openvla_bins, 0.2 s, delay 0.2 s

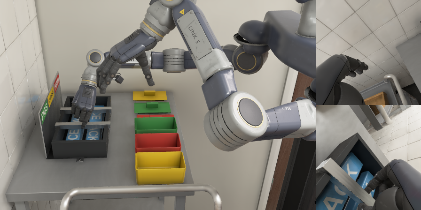R -270 67 1259, -31 84 44, 7 48 -87, 10, tips 15 29 124, 15 61 126, 7 45 63, -10 43 56, -22 42 51. L -75 -52 836, -2 87 49, 98 -8 19, 96, tips 15 12 123, 21 -106 124, 4 -106 125, -13 -107 122, -28 -104 102. Base. Camera 754, 2 -87 -49

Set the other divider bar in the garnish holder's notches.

128 118 123 128 128 128 44 127 127 128 128 130 128 128 125 131 128 125 131 128 126 132 128 128 128 128 128 128 255 128 128 128 128 128 128 128 128 128 128 128 128 128 128 128 128 128 128
